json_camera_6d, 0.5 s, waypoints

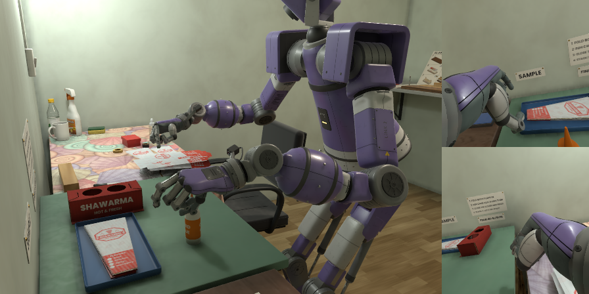R -219 -5 1301, -12 82 -55, -96 -25 -15, 0, tips 21 44 80, 17 47 124, 6 43 74, -10 40 67. L -107 129 751, -64 74 20, 62 34 71, 38, tips 15 -10 114, 15 -83 115, 6 -43 74, -10 -40 66. Base. Camera 458, -1 -96 -27
{"right": {"position": [-0.219, -0.005, 1.301], "rotation": [0.260, -0.511, -0.819, -0.958, -0.245, -0.151], "gripper": 0.000, "thumb": [0.021, 0.044, 0.080], "index": [0.017, 0.047, 0.124], "middle": [0.006, 0.043, 0.074], "ring": [-0.010, 0.040, 0.067]}, "left": {"position": [-0.107, 0.129, 0.751], "rotation": [-0.454, -0.578, 0.678, 0.620, 0.342, 0.706], "gripper": 0.038, "thumb": [0.015, -0.010, 0.114], "index": [0.015, -0.083, 0.115], "middle": [0.006, -0.043, 0.074], "ring": [-0.010, -0.040, 0.066]}, "base": [0.000, 0.000, 0.000]}

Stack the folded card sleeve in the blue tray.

{"right": {"position": [-0.220, -0.005, 1.301], "rotation": [0.260, -0.510, -0.820, -0.958, -0.245, -0.151], "gripper": 0.000, "thumb": [0.021, 0.044, 0.080], "index": [0.017, 0.047, 0.125], "middle": [0.006, 0.044, 0.075], "ring": [-0.010, 0.040, 0.066]}, "left": {"position": [-0.103, 0.126, 0.752], "rotation": [-0.455, -0.582, 0.674, 0.599, 0.360, 0.716], "gripper": 0.038, "thumb": [0.015, -0.011, 0.114], "index": [0.015, -0.083, 0.115], "middle": [0.006, -0.043, 0.073], "ring": [-0.010, -0.041, 0.065]}, "base": [0.000, 0.000, 0.000]}
